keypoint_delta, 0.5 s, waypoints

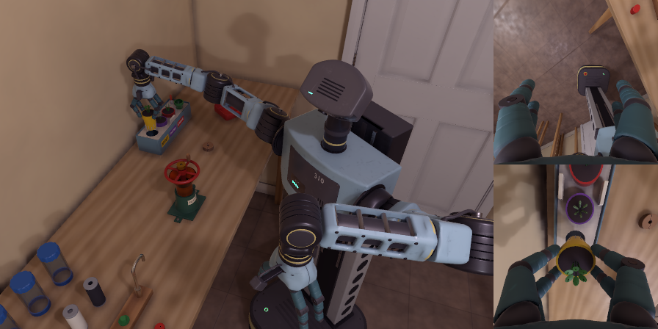R -385 876 1274, 0 100 0, 98 0 -20, 42, tips 18 -29 131, 19 29 131, -19 29 131, -19 -29 131. L 87 695 392, 0 100 0, -56 0 83, 112, tips 19 66 131, 19 -66 131, -19 -66 131, -19 66 131. Base. Camera 1890, 0 67 74, 100 -1 0

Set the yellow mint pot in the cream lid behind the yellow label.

R499527498515499499486499505t500507499i500488497m500487497r500512497 L499500500 B500500500
